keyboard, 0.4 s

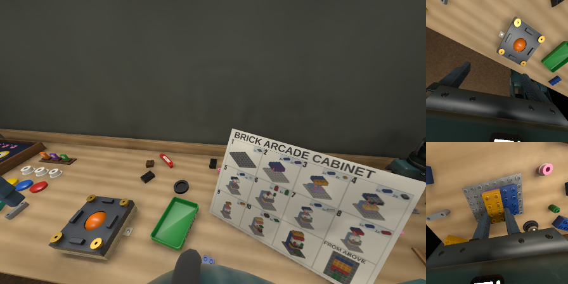R 664 455 329, 0 100 0, -99 0 15, 30. L -435 248 147, 1 100 1, 99 -1 14, 110. Base. Camera 1350, 0 59 80, 100 0 0

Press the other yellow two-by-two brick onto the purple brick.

R> z15
